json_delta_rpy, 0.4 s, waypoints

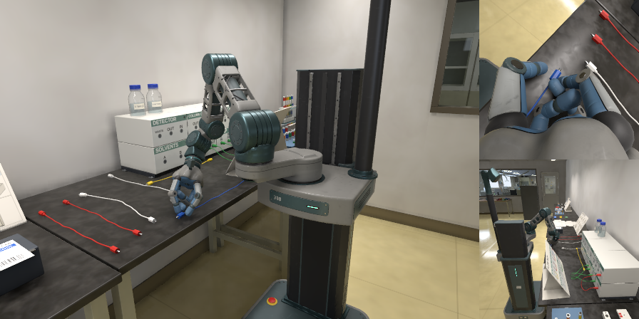R 294 -309 814, 66 23 -72, 5 -96 -26, 10, tips 0 -41 157, 5 0 151, 0 -13 139, 23 0 98. Base. Camera 903 367 1250, -78 -56 -29, -58 82 -2

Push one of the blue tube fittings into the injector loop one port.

{"arm": {"position": {"x": 0.0, "y": -0.1, "z": -6.1}, "rotation": {"roll": -0.1, "pitch": 0.1, "yaw": -0.6}, "grip": 0.10, "thumb": {"thumb_x": 0.0, "thumb_y": -0.7, "thumb_z": 0.1}, "index": {"index_x": -13.8, "index_y": 0.0, "index_z": -10.8}, "middle": {"middle_x": 0.0, "middle_y": 6.9, "middle_z": 5.9}, "ring": {"ring_x": 0.0, "ring_y": 0.0, "ring_z": -0.1}}, "base": {"forward": 0.3, "left": 0.0, "turn_left": -0.1}}
